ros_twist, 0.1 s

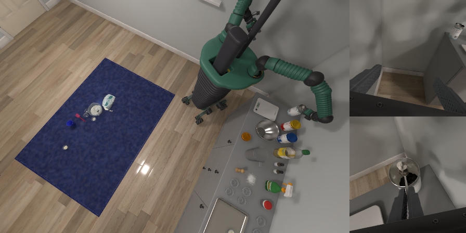R 299 -699 951, 52 21 -83, 31 -95 -4, 6. L 429 133 1020, 35 -77 -53, -91 -41 -1, 110. Base. Camera -900 -423 2012, 19 23 -95, 86 -51 4

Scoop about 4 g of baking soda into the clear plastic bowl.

right_twist: {linear: {x: -0.021, y: -0.003, z: -0.012}, angular: {x: 0.18, y: -0.48, z: -0.08}}
right_gripper: {position: 0.000}
left_twist: {linear: {x: 0.000, y: 0.000, z: 0.000}, angular: {x: 0.00, y: 0.00, z: 0.00}}
left_gripper: {position: 0.110}
cmd_vel: {linear: {x: 0.000, y: 0.000}, angular: {z: 0.00}}
